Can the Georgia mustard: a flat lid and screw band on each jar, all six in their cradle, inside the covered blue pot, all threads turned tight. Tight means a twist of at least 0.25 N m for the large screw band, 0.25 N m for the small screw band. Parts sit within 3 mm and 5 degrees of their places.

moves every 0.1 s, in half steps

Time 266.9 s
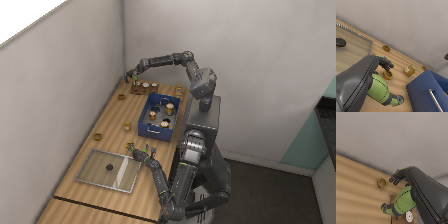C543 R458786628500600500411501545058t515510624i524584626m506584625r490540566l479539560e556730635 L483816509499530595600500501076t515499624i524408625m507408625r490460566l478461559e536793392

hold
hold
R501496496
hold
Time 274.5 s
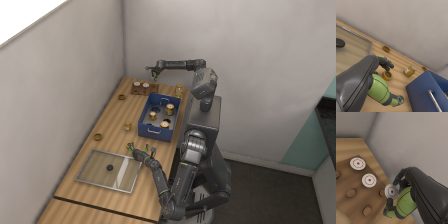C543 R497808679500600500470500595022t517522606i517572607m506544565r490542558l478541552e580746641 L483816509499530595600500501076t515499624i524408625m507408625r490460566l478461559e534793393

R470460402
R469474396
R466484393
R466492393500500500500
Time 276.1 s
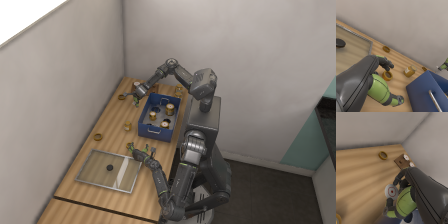C543 R468804590500600500469500595022t517522606i517572607m506544565r490542558l478541552e526739621 L483816508499530595600500501076t515499624i524408625m507408625r490460566l478461559e534793393

R469512398
R472524404
R479540427
R486548450
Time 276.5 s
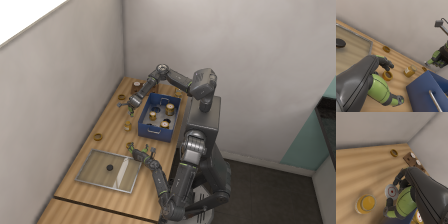C543 R462810570500600501470500595022t517522606i517572607m506544565r490542558l478541552e512743606 L483816508499530595600500501076t515499624i524408625m507408625r490460566l478461559e534793393

R493544475
R498534490
R502518500
hold
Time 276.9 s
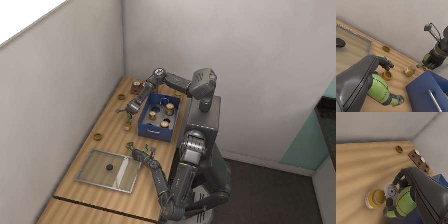C543 R461817567500600500470500595022t517522606i517572607m506544565r490542558l478541552e510748603 L483816508499530595600500501076t515499624i524408625m507408625r490460566l478461559e534793393

R502498502
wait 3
R503498504
R503500504
hold
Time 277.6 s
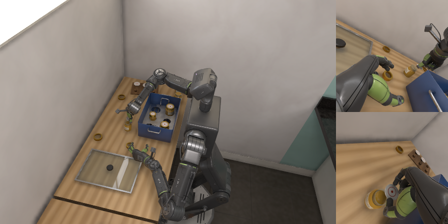C543 R461818567500600500469500595022t517522606i517572607m506544565r490542558l478541552e510748603 L483816508499530595600500501076t515499624i524408625m507408625r490460566l478461559e534793393

hold
hold
R498500490e491494487
R494502479
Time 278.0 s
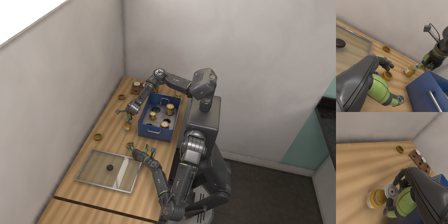C543 R460818565500600500469500595022t517522606i517572607m506544565r490542558l478541552e509748602 L483816508499530595600500501076t515499624i524408625m507408625r490460566l478461559e534793393

R493500477
R494502481
R498504488
R502508498
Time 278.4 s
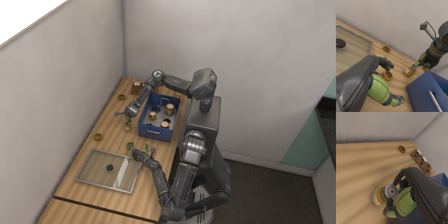C543 R459819562500600500470500595022t517522606i517572607m506544565r490542558l478541552e507748598 L483816508499530595600500501076t515499624i524408625m507408625r490460566l478461559e534793393

R502510502
R502510502
R502508502
R502504502
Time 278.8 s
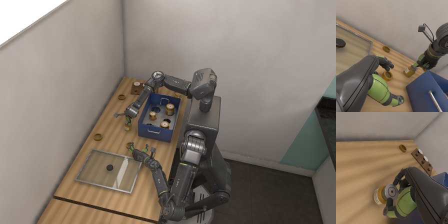C543 R459822562500600500469500595022t517522606i517572607m506544565r490542558l478541552e507750598 L483816508499530595600500501076t515499624i524408625m507408625r490460566l478461559e534793393

R502502502
hold
hold
Rt500502499i500496499 L497480496494500501500
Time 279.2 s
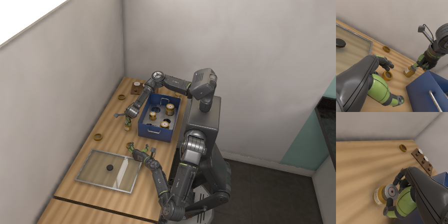C543 R459822562500600500469500595022t517522606i517572607m506544565r490542558l478541552e507750598 L483816508499530595600500501076t515499624i524408625m507408625r490460566l478461559e534793393

Rt500501500i500499500 L490462490486500501500
Rt500499500i500501500 L480456482473500499500
Rt499497500i500503500 L471460479461500500500
Rt499495501i500506500 L461464479455500501500
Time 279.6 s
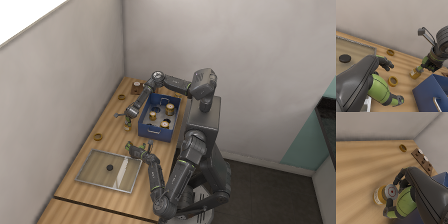C543 R459822562500600500470500595024t516520606i517574608m506544565r490542558l478541552e507750598 L478808504499550586600501501076t515499624i524408625m507408625r490460566l478461559e523780389

Rt499495501i499506500m500499504r500500502l500500502 L453466479455500499500
Rm500500506l500499503 L453462479451500500500
R502494502m500500506r500499506l500499503 L461458477445502499500
R502478502m500500505l501497504 L476456474441504500500
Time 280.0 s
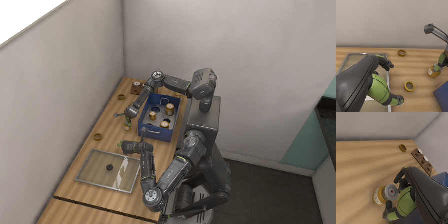C543 R459821562500600500469500595031t516516607i516579608m506544571r490541562l478540555e507750598 L469801498500579562600500500076t515499624i524408625m507408625r490460566l478461559e511769392

R502460502m500499504r500499505l501498503 L490456469439504500500e438452539
R504444497500492500500r500500502l501499503 L500458467439506500500e442452538
R505438493500482500500r500500502 L503460467441508502500e449456539
R506444489500468500500 L496462470445514503500
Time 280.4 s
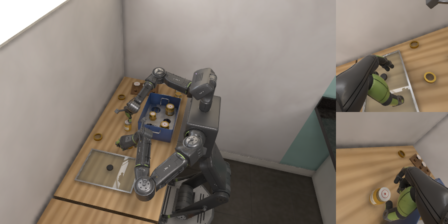C543 R459810561500600500461500592030t516516607i516579608m506543574r490540565l479539558e508744600 L468794489501597523600500495076t515499624i524408625m507408625r490460566l478461559e499759399

R507458482500454500500l500500501 L484466473452520504500
R506470478500444500500 L478468474466528505500
R505476476500442500500e517476521 L478468472478532504500
R507480472500440500500e519476525 L480472473490526502500
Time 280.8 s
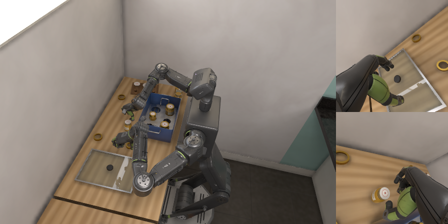C543 R460804556500600501427499569030t516516607i516579608m506543574r490540566l478539559e512738604 L463787482500600500597500475076t515499624i524408625m507408625r490460566l478461559e497752401

R508484470500438500500e519484525 L485478478498514500500
R508488470500440500500 L491486487500506500500
R508490470498440500500
R509490472498440498500
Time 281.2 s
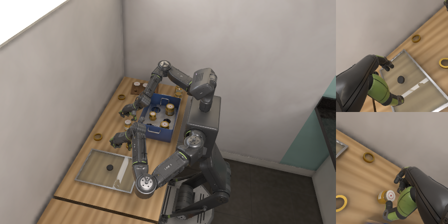C543 R461802549500600500405500530030t516516607i516579608m506543574r490540566l478539559e516736610 L461785480500600500596500470076t515499624i524408625m507408625r490460566l478461559e500751398

R509490472500440498500e518494521
R508492468500438500500e515492515
R508496468500438500500
R510498467498440500500
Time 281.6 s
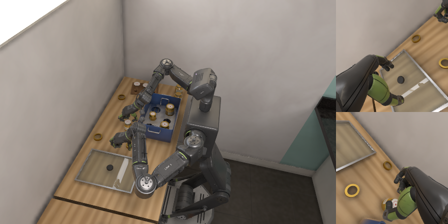C543 R463801542500600501401500485030t516516607i516579608m506543574r490540566l478539559e519735613 L461785480500600500596500471076t515499624i524408625m507408625r490460566l478461559e499751398

R508498468498440500500
R508502468500438500500
R508504470500438500500
R508508470500440498500e495500495
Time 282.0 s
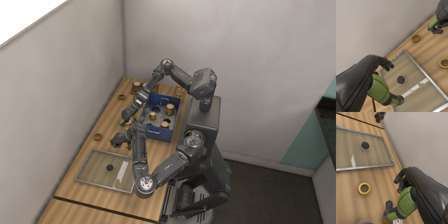C543 R464801535500600500418500443030t516516607i516579608m506543574r490540566l478539559e520736615 L461785480500600500596500471076t515499624i524408625m507408625r490460566l478461559e499751398

R509510472500440498500e489500488
R509512472500438500500
R507516474498438500500
R507520476498438500500
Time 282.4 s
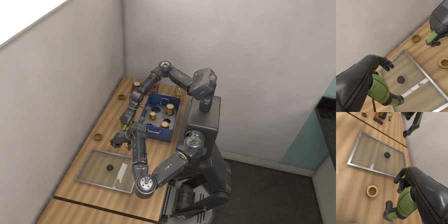C543 R465805529500600500450500413030t516516607i516579608m506543574r490540566l478539559e517739612 L461785480500600500596500471076t515499624i524408625m507408625r490460566l478461559e499751398

R508524480500436500500
R507526482500436500500
R507526484500438500500
R505528487500438500500
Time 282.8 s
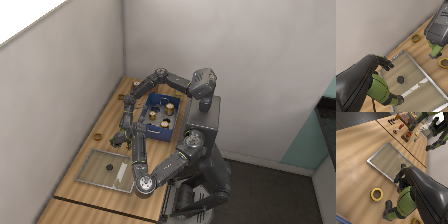C543 R466811525500600500494501400030t516516607i516579608m506543574r490540566l478539559e513750607 L461785480500600500596500471076t515499624i524408625m507408625r490460566l478461559e499751398

R504530489498438500500e472538453
R505532493498440500500
R503530495500442502500
R504532497500448502500
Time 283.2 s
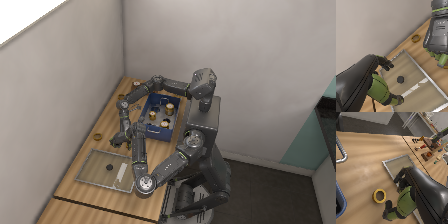C543 R466818523500600500537500407030t516516607i516579608m506543574r490540566l478539559e507758597 L461785480500600500596500471076t515499624i524408625m507408625r490460566l478461559e499751398

R504536497500456500500
R504534499500470500500
R502528500500484502500
R502516502500494502500
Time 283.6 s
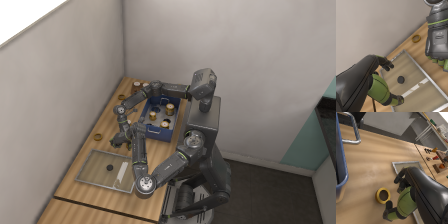C543 R466825523500600500554500416030t516516607i516579608m506543574r490540566l478539559e505763590 L461785480500600500596500471076t515499624i524408625m507408625r490460566l478461559e499751398

hold
hold
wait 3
L503498504
L505498505
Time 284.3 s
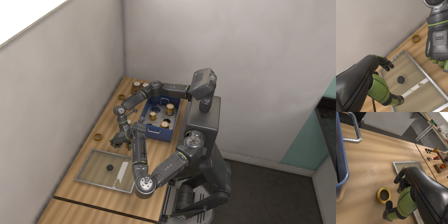C543 R466825523500600500554500416030t516516607i516579608m506543574r490540566l478539559e505763589 L461785480500600500596500471076t515499624i524408625m507408625r490460566l478461559e499751398

hold
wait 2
Rt500499501i500501502m500500501
Rt501496508i500506510m499501512
Rt502487515i502517516m499512533
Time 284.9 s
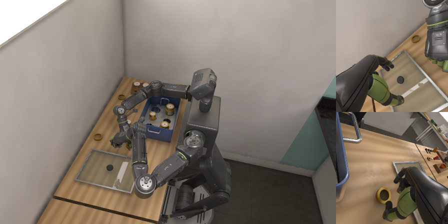C543 R466825523500600500554500416033t516514610i516581612m506543577r490540566l478539559e505763589 L461785480500600500596500471076t515499624i524408625m507408625r490460566l478461559e499751398

Rt498479514i504523513m499542547
Rt497479508i506517506m501555538
Rt499487501i504505501m501544516
Ri504502500m501525501
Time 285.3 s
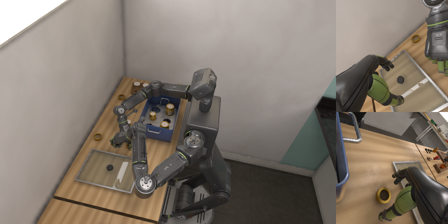C543 R466825523500600500554500416093t515491624i521604625m506594626r490540566l478539559e505763589 L461785480500600500596500471076t515499624i524408625m507408625r490460566l478461559e499751398

Rt501497500m501512499
Rt500497500
hold
Rt500504501i500498501m500498500
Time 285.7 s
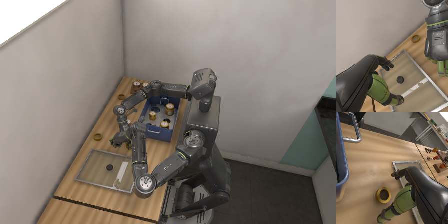C543 R466825523500600500554500416096t515487623i524606624m507606625r490540566l478539559e505763589 L461785480500600500596500471076t515499624i524408625m507408625r490460566l478461559e499751398

R502508502t500513502i500488501m500488500
R502522502t500514501e498508490
R502530502t500512501i500489500m500488500e498512488
R502532502i500491500m500490500e500514490
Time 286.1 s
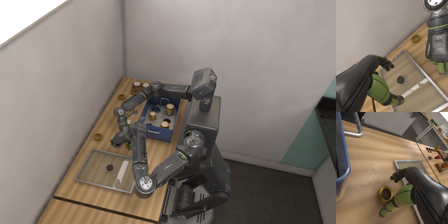C543 R466829523500600500554500416077t515501626i523593625m507593625r490540566l478539559e505764588 L461785480500600500596500471076t515499624i524408625m507408625r490460566l478461559e499751398

R502530502i500496500m500495500 L502498502
R502520502t499501498i500496500m500496500
R502510502t499496500i500499500
Rt500506500i500494500m500493499r500500498l501501499
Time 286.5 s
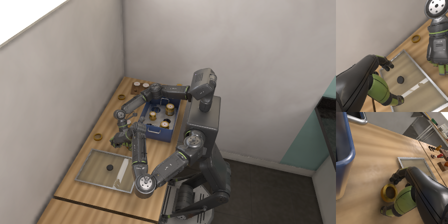C543 R466834523500600500554500416068t515504625i523587626m507587625r490540566l478539559e505767587 L461785480500600500596500471076t515499624i524408625m507408625r490460566l478461559e499751398

Rt500502500i500499500m500499500r501500500l501501500
Rt500500499r500500501
Rt500502499i500499500m500500501r500500501l500500501
Rt500509500i500489500m500488500
Rt500511500
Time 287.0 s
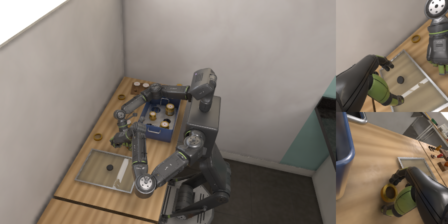C543 R466834523500600500554500416058t515509625i523582626m507582626r490540566l479539559e505767587 L461785480500600500596500471076t515499624i524408625m507408625r490460566l478461559e499751398

Rt500511500i500488500m500487500
Rt500510500i500494500m500495500
Rt500498500i500494500m500500499
Rt501509499i500495499m499495498r500500499l500500499
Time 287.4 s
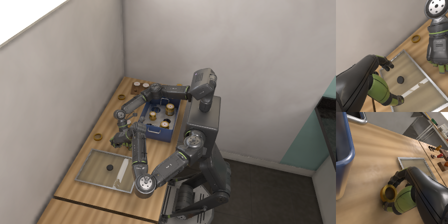C543 R466834523500600500554500416042t515515625i524573626m507573626r490540566l479539559e505767587 L461785480500600500596500471076t515499624i524408625m507408625r490460566l478461559e499751398

Rt502521495i499490497m499489496r500500497l500500497
Rt503532492i498487496m499486496l501500497
R502488502i498486496r500500497 L502502512500498500500
R502474502t502531492i498483496m500484495r500500497l501501498 L502510528500496500500
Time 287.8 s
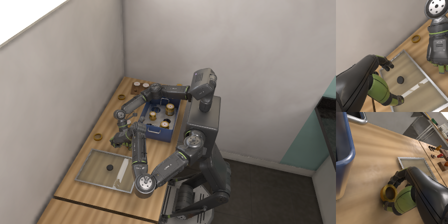C543 R466834523500600500554500416039t516517624i524572625m505571625r490540563l479539557e505767587 L461786481500600500596500471076t515499624i524408625m507408625r490460566l478461559e498751399

R501458506l501501498 L499522547500488500500
R498446513498498500500r500500497l500500498 L499530566504476501500
R492444530498492498500t502531491i498484496r500500497l500500498 L499536578516468499500
R484452554500484498500 L500540582534466497500e472540553
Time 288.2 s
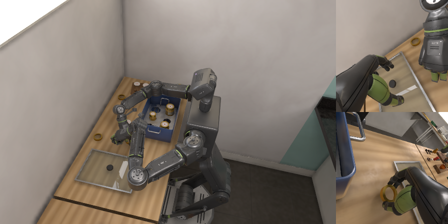C543 R465824526500600499556499417039t515517625i524571625m506571625r490540560l479540554e505762590 L461792494501600506599500486076t515499624i524408625m507408625r490460566l478461559e489756411

R477454570500474500500r500501497l500501498 L500544582546474497500e490550533
R477456578500466500500 L500544582553484500500e505564513
R484456581500464500500 L500546580557490501500e515572511
R492460583500466500500r499501499l500501499 L500546582559494500500e522578508
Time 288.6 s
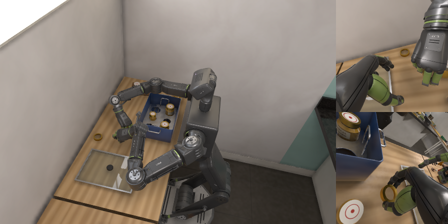C543 R460815542500600499573499432039t515517624i524571625m506571625r490541557l479541552e504757590 L460802512500591541600500501076t515499624i524408625m507408625r490460566l478461559e489768416

R499468576502474500500 L499548584559498500500e527582511
R505478564502484500500 L499548586560498502500e534588518
R506492548r500501499 L499548584558498503500
R502506532 L500546582556500503500
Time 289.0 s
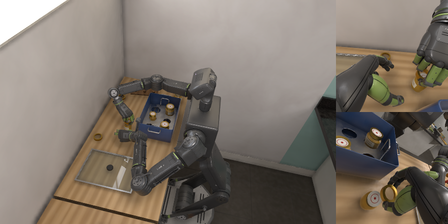C543 R460810556500600499581500442039t515517624i524571625m506571625r490542556l478542551e505754594 L459811532499566575600499502076t515499624i524408625m507408625r490460566l478461559e496787421

R503512514 L502546569546500503500
L501542557533500503500
L500534539519500502500
L500528520508500500500e515526524
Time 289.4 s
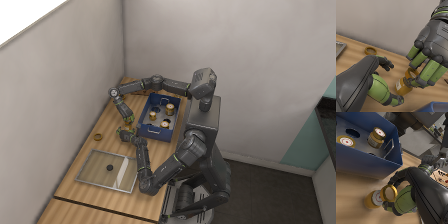C543 R460812558500600500581499442039t515517624i524571625m506571625r490542556l478542551e506755594 L459820545498545589600500502076t515499624i524408625m507408625r490460566l478461559e505802429

L500516508504498501500e506512511
R502498500 L502506502e501504506
Le500500502
hold
